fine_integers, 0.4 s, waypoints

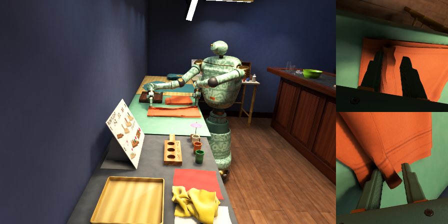R 672 -326 44, 48 53 -70, 48 52 71, 29. L 286 -92 38, 38 26 -88, 58 67 45, 26. Base. Camera 2022 1105 691, -70 -63 -33, -68 73 4
67168,-32636,4442,9696,24902,10387,2878,28588,-9238,3753,10191,26211,5756,2592,0,0,0

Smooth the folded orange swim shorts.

66864,-32877,5419,9706,24869,10478,5217,28445,-9589,4157,10340,27511,4790,5554,-9,-11,0
